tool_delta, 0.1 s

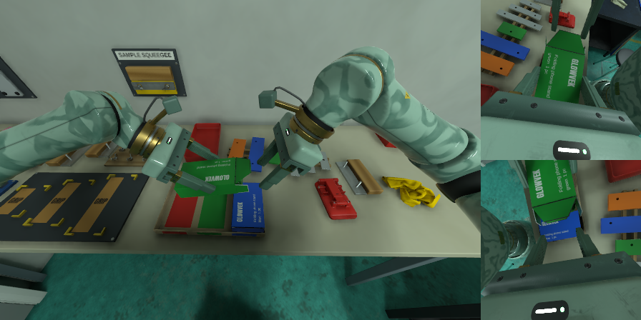R 53 267 230, -47 88 0, 1 0 100, 57. L -65 270 232, 76 66 0, 0 1 -100, 76. Base. Camera 1238, 0 71 71, 100 0 0

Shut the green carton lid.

R511500512500522500464 L499500499500504500491 B500500500
